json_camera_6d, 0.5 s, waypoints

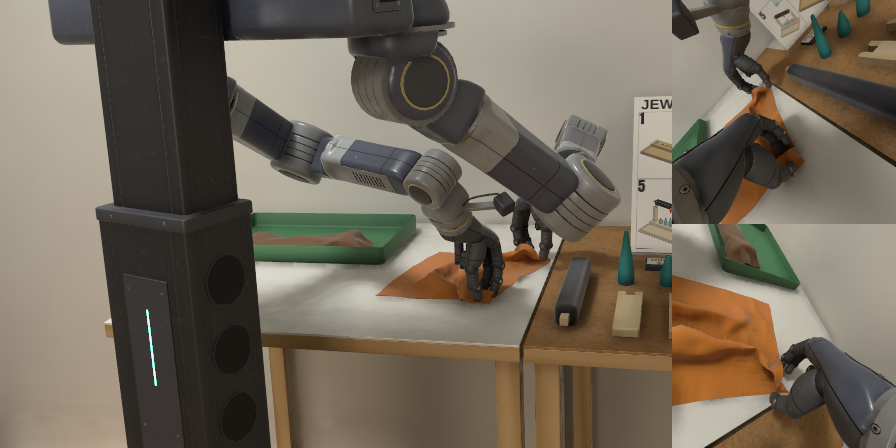R 351 44 1704, 7 97 24, -39 -20 90, 37, tips 15 21 124, 24 72 125, 6 73 125, -10 40 66, -21 39 59. L 234 108 1548, 7 97 24, -57 24 -79, 22, tips 15 -32 123, 23 -73 125, 6 -66 124, -10 -41 59, -21 -41 54. Base. Camera 1281, -7 -97 -24
{"right": {"position": [0.351, 0.044, 1.704], "rotation": [-0.919, 0.155, -0.363, -0.389, -0.198, 0.900], "gripper": 0.037, "thumb": [0.015, 0.021, 0.124], "index": [0.024, 0.072, 0.125], "middle": [0.006, 0.073, 0.125], "ring": [-0.010, 0.040, 0.066], "little": [-0.021, 0.039, 0.059]}, "left": {"position": [0.234, 0.108, 1.548], "rotation": [0.818, 0.079, -0.570, -0.571, 0.237, -0.786], "gripper": 0.022, "thumb": [0.015, -0.032, 0.123], "index": [0.023, -0.073, 0.125], "middle": [0.006, -0.066, 0.124], "ring": [-0.010, -0.041, 0.059], "little": [-0.021, -0.041, 0.054]}, "base": [0.000, 0.000, 0.000]}

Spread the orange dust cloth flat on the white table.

{"right": {"position": [0.347, 0.013, 1.692], "rotation": [-0.919, 0.155, -0.364, -0.389, -0.198, 0.900], "gripper": 0.039, "thumb": [0.015, 0.019, 0.124], "index": [0.024, 0.074, 0.125], "middle": [0.006, 0.075, 0.125], "ring": [-0.010, 0.040, 0.066], "little": [-0.021, 0.039, 0.059]}, "left": {"position": [0.210, 0.055, 1.547], "rotation": [0.807, 0.086, -0.584, -0.586, 0.234, -0.776], "gripper": 0.034, "thumb": [0.015, -0.022, 0.124], "index": [0.023, -0.074, 0.126], "middle": [0.006, -0.072, 0.126], "ring": [-0.010, -0.041, 0.063], "little": [-0.021, -0.039, 0.057]}, "base": [0.000, 0.000, 0.000]}
